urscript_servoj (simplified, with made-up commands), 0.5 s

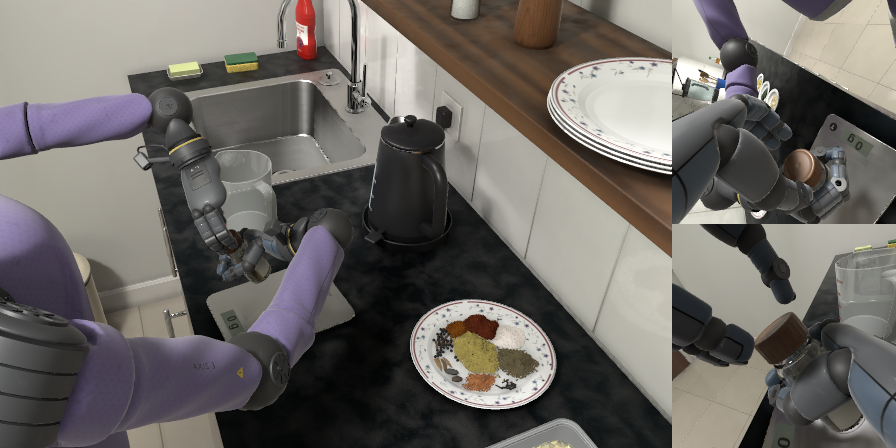R joints 45 14 -20 56 82 -91 -17, 501 -123 98, -62 49 -61, 66 75 -6, 0, tips 17 30 103, 26 38 103, 7 38 103. L joints 82 -9 -81 42 115 -73 -104, 503 -124 181, 24 -29 -93, 77 64 0, 51, tips 17 -7 106, 26 -73 107, 7 -73 107. Torso joints 467. Camera -152 -634 810, 72 34 -61, 42 -91 -1
right: servoj([0.7809, 0.2416, -0.3516, 0.9816, 1.4276, -1.5888, -0.3021])
right: rq_move(255)
right: set_thumb([0.017, 0.030, 0.103])
right: set_index([0.026, 0.038, 0.103])
right: set_middle([0.007, 0.038, 0.103])
left: servoj([1.4334, -0.1521, -1.4123, 0.7256, 2.0063, -1.2682, -1.8226])
left: rq_move(97)
left: set_thumb([0.017, -0.007, 0.106])
left: set_index([0.026, -0.073, 0.107])
left: set_middle([0.007, -0.073, 0.107])
set_torso([0.467])

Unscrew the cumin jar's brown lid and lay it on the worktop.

right: servoj([0.7809, 0.2424, -0.3520, 0.9837, 1.4271, -1.5886, -0.3015])
right: set_thumb([0.017, 0.046, 0.097])
right: set_index([0.026, 0.029, 0.098])
right: set_middle([0.007, 0.033, 0.100])
left: servoj([1.4073, -0.2203, -1.4044, 0.5915, 1.9956, -1.2787, -1.8994])
left: rq_move(124)
left: set_index([0.026, -0.064, 0.107])
left: set_middle([0.007, -0.064, 0.107])
